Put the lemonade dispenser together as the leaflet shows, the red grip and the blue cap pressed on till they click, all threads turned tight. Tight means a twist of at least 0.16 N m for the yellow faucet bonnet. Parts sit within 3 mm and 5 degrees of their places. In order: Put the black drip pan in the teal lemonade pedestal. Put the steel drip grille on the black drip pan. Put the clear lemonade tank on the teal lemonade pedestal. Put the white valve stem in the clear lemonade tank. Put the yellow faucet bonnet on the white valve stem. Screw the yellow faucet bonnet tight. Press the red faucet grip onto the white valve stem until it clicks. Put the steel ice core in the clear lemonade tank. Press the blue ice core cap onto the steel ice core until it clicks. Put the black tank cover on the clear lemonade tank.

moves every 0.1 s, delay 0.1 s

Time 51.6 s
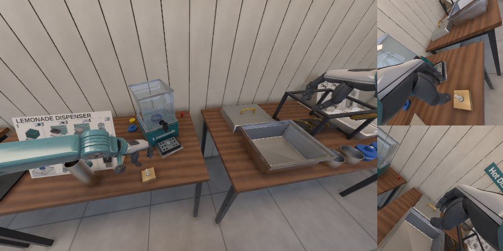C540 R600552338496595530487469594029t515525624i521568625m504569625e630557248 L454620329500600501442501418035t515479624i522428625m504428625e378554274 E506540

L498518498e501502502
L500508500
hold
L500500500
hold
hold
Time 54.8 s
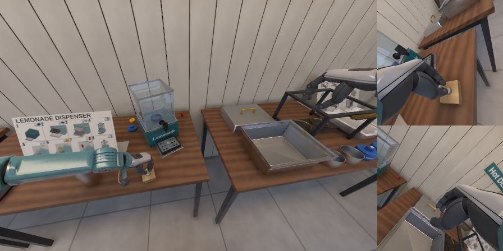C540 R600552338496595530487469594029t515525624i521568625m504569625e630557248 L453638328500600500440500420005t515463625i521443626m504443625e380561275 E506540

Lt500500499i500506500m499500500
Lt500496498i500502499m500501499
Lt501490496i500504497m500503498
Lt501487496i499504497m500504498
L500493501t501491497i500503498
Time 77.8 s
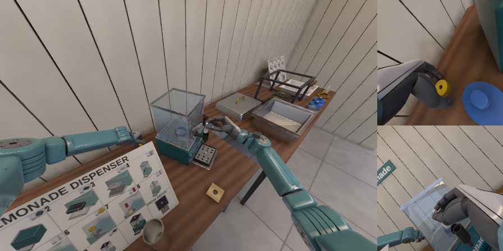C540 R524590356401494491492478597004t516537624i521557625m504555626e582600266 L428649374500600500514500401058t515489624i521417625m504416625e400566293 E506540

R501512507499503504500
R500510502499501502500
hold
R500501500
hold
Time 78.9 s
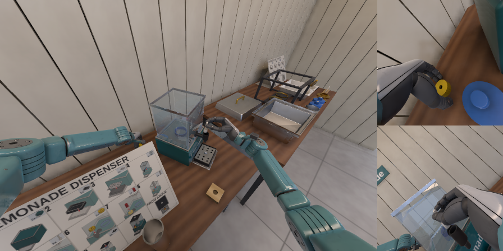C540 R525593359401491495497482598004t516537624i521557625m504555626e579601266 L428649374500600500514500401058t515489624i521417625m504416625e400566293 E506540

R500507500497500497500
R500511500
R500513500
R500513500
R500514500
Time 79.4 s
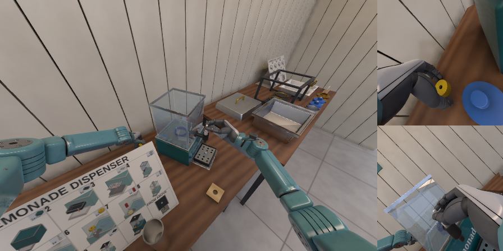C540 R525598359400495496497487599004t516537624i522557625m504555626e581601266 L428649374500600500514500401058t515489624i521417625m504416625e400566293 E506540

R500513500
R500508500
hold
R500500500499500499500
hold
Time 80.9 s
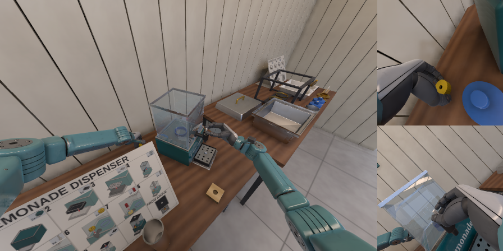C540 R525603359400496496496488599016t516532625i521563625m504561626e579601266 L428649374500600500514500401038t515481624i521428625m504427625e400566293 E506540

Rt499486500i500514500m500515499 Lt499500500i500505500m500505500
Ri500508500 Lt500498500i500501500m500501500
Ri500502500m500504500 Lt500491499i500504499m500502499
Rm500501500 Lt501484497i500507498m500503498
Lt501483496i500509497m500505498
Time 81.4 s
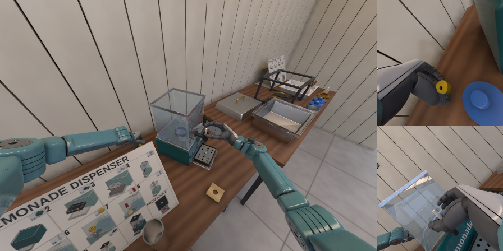C540 R525603359400496496496488599047t515516625i522578626m504578625e579601266 L428648374500600500514500401034t515479625i521430625m504430626e400566293 E506540

Lt501483496i499511497m500507498
hold
Li499511498
hold
hold
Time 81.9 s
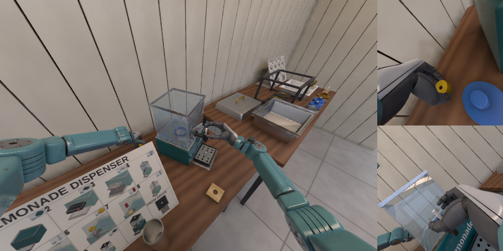C540 R525603359400496496496488599047t515516625i521578626m504578625e579601266 L428649374500600500514500401032t516478624i521431625m504430625e400566293 E506540

hold
R502500500 L500498500
R512501501e508497501 L500488500e496490500
R524501501e512494502 L500475501
R531499501501500499500e515494501 L500463501500501500500
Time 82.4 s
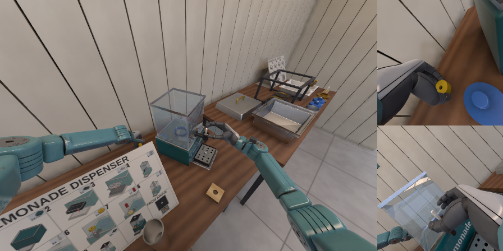C540 R528603359400496496496488599047t515516625i521578626m504578625e580601267 L428645374500600500514500401032t516478624i521431625m504430625e399565293 E506540

R533496499501501497500e518494498 L501456500500502500500
R533491497502502492500e527494492 L501449499500503500500
R533484494503502487500 L502445499500503500500
R530479492504503484500 L502444499500503500500
R526477491505503483500 L502444500500504500500
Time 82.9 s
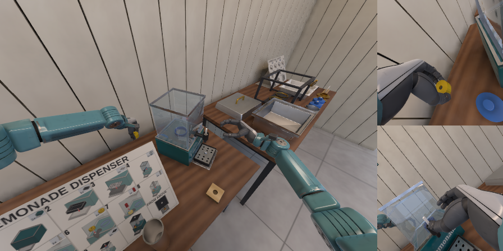C540 R545599358401510499497485599047t515516625i521578626m504578625e592597264 L429620374500600501510501401032t516478624i521431625m504430625e392553291 E506540

R523477490505503482500 L501444500499504500500
R523476490504504482500 L501444500499504499500e496477497
R524476491504504482500 L502443500500504500500e497477497
R524476491504503482500 L502444499500504500500e498479497
R523477491504503482500 L502444500500504500500e501479499
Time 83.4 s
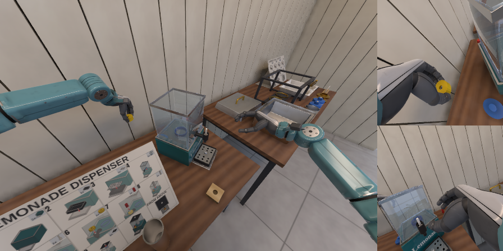C540 R558587353409542507498478597047t515516625i521578626m504578625e611587257 L430590373500600501503501400032t516478624i521431625m504430625e389541288 E506540

R523476491504503482500 L501444500500503500500
R523476490504503482500 L502444500500503500500
R523478490504503482500 L502447500499504500500
R522477491503503482500 L502456500
R522477491503503482500 L501467500500502500500
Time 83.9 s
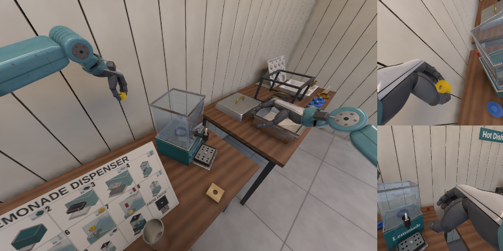C540 R571576348429568516495472596047t515516625i521578626m504578625e624573251 L431561373500600500496500400032t516478624i521431625m504430625e390531289 E506540

R522477491503504482500 L500482500
R522478491503504482500
R522478491503503482500
R522478491503503481500
R522478491502503481500 L500500500
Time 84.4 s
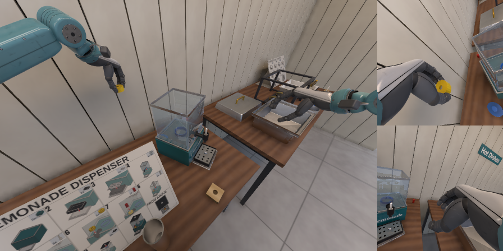C540 R584565344456587524491469595047t515516625i521578626m504578625e630561247 L431555373500600500495500400032t516478624i521431625m504430625e392528290 E506540

R521478491502503482500
R520479491502503482500
R520480491502504482500
R517483493502503485500
R513488495501502489500
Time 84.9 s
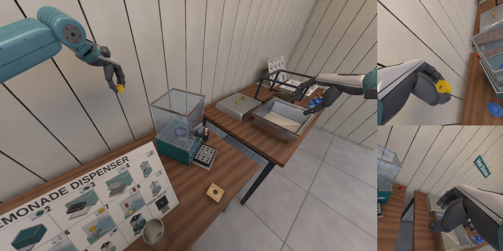C540 R596554339488595530487469594047t515516625i521578626m504578625e632553245 L431555373500600500495500400032t516478624i521431625m504430625e392528290 E506540

R507494497
R502498499500500498500
hold
hold
hold
B500496502
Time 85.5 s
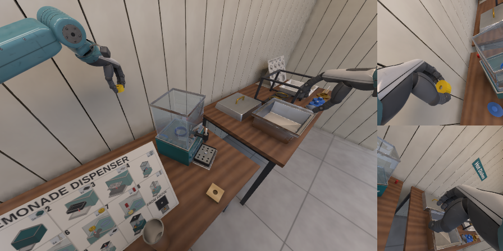C540 R599552338496595530486469594047t515516625i521578626m504578625e632551245 L431555373500600500495500400032t516478624i521431625m504430625e392528290 E506540

B501490504
Lt500484496 B502483507
B503477510
B503470513
B504464516
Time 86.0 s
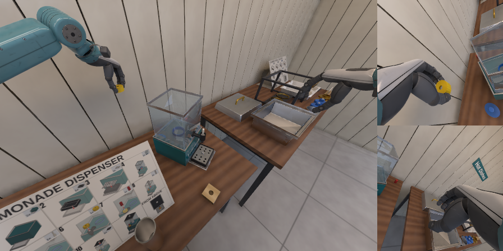C540 R599552338496595530486469594047t515516625i521578626m504578625e631551245 L431555373500600500495500400032t515478624i521431625m504430625e391528290 E506540

B505459518
B506453521
B507448523
B507444525
B507440526
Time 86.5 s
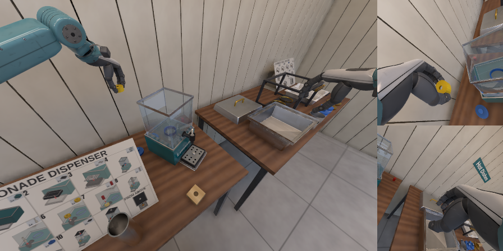C540 R599552338496595530486469594047t515516625i521578626m504578625e630551244 L431555373500600500495500400032t515478624i521431625m504430625e390528291 E506540

B508436528
B509433530
B509431531
B509430531
B510429531
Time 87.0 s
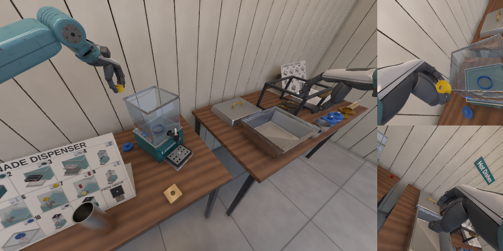C540 R599552338496595530486470594047t515516625i521578626m504578625e629551244 L431555373500600500495500400032t515478624i521431625m504430625e389528291 E506540

B510429532
B509429532
B509429531
B509431530
B509433529
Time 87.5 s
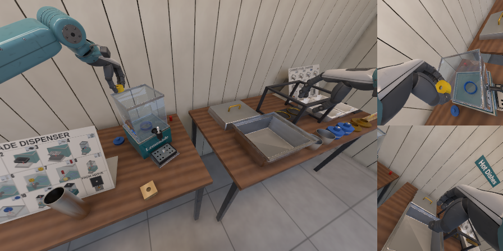C540 R599552338496595530486469594047t515516625i521578626m504578625e629551244 L431555373500600500495500400032t515478624i521431625m504430625e389528291 E506540

B508436528
B508440527
B507444525
B507448523
B506453521
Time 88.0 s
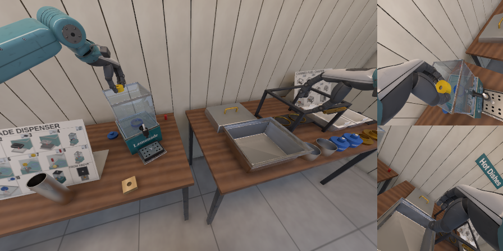C540 R599552338496595530486469594047t515516625i521578626m504578625e629551244 L431555373500600500495500400032t515478624i521431625m504430625e390528290 E506540

B505458519
B504464516
B503470513
B503477510
B502483508
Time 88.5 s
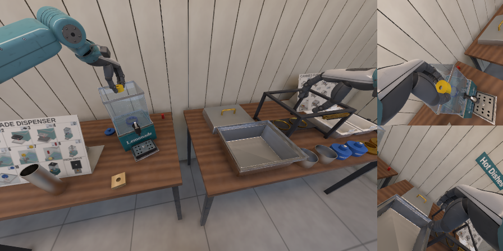C540 R599552338495595530486469594047t515516625i521578626m504578625e631551245 L431555373500600500495500400032t515478624i521431625m504430625e391528290 E506540

B501490505
hold
hold
hold
hold
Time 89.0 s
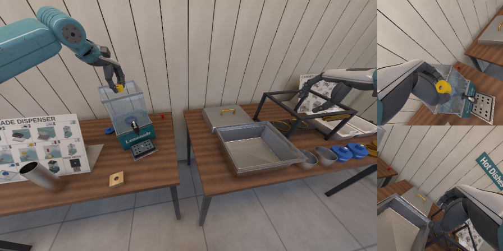C540 R599552338496595530486469594047t515516625i521578626m504578625e632551245 L431555373500600500495500400032t515478624i521431625m504430625e392528290 E506540

hold
hold
hold
L512502493
L526504485500501500500
L538506478500502500500
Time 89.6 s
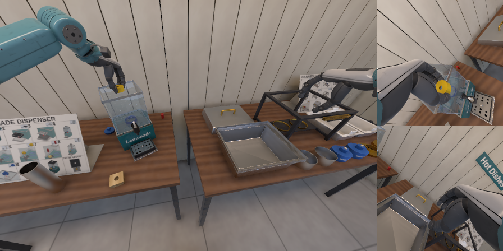C540 R599552338496595530486469594047t515516625i521578626m504578625e632551245 L432555372500600500495500400032t515478624i521431625m504430625e392528289 E506540

L544509476500502500500
L546517480500503500500
L543526488e512504511
L533537501499503500500e514508513
L520543511499505500500e511513511
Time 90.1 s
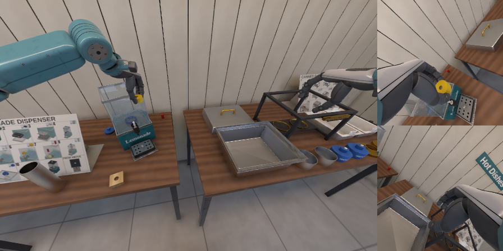C540 R599552338496595530486469594047t515516625i521578626m504578625e632551245 L454563362500600501491501400032t515478624i521431625m504430625e395530293 E506540

L494541516500508500500
L470533515500512499500
L454527513500515499500
L452523512501515500500
L459520510501512500500
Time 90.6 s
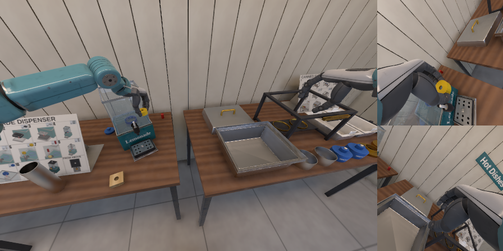C540 R599552338496595530486469594047t515516625i521578626m504578625e632551245 L449582369500600499474499403032t515478624i521431625m504430625e393538292 E506540

L469518507500509500500
L481518504500506500500
L491517502
L497511500
L500504500500500501500
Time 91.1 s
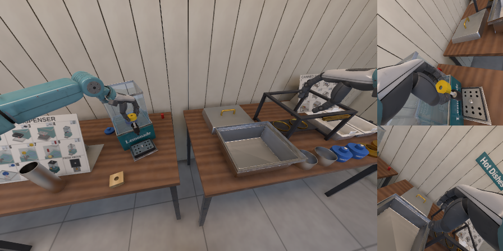C540 R599552338496595530486469594047t515516625i521578626m504578625e632551245 L434592372500600500460500408032t515478624i521431625m504430625e388544288 E506540

hold
hold
hold
L500505500500500499500
L500511500499500498500
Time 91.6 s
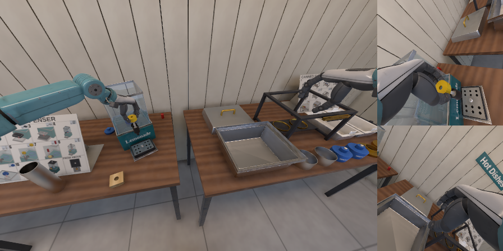C540 R599552338496595530486469594047t515516625i521578626m504578625e632551245 L434593372500600500460500408032t515478624i521431625m504430625e388544288 E506540

L500515500499500498500
L500516501e501502501
L500515500
L500514500
L500515500
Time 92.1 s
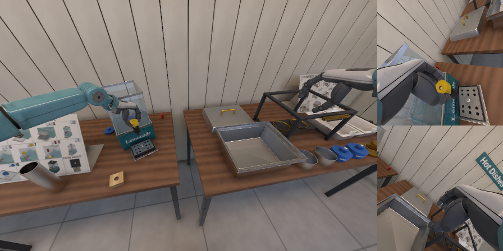C540 R599552338496595530486469594047t515516625i521578626m504578625e632551245 L434601372502600499460500408032t515478624i521431625m504430625e388546288 E506540

L500513500500501500500
L500508500500506500500
L500502500500512500500
L500501499500516500500
L500501499500518500500
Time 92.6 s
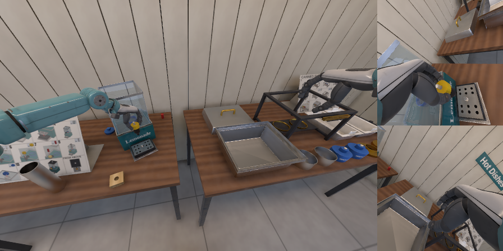C540 R599552338496595530486469594047t515516625i521578626m504578625e632551245 L434605372502600499450500414032t515478624i521431625m504431625e389549288 E506540

L500501500500519500500
L500501500499520500500
L500501499500521500500
L500501499500519500500
L500501500500512501500
